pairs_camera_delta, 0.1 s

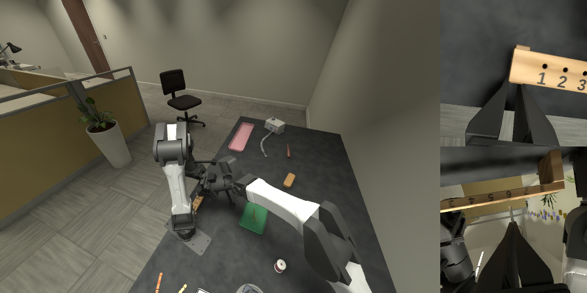R -84 207 657, -90 26 36, -13 62 -77, 3. L -71 180 795, 33 82 47, -40 57 -72, 13. Camera 657, 0 -78 -63

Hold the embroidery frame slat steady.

R: position x=+0 y=+1 z=+1 rotation rx=-0.1 ry=+0.0 rz=+0.0 grip=-3 | L: position x=+0 y=+0 z=+0 rotation rx=+0.0 ry=-0.1 rz=+0.1 grip=-10
